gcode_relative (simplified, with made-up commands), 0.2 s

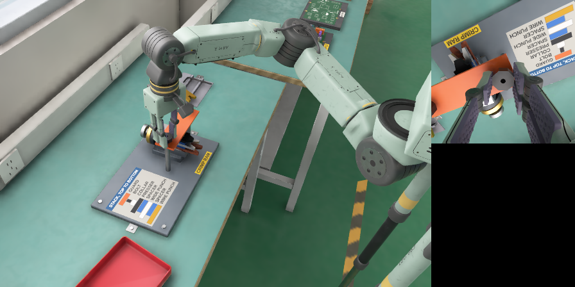R 726 125 148, 0 0 -100, 32 95 0, 27. Base. Camera 344 685 806, 28 -64 -71, -89 -46 6

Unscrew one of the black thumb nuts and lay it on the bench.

G91 G1 X0.1 Y0.2 Z1.1 A0.1 B0.0 C22.9 S19.1
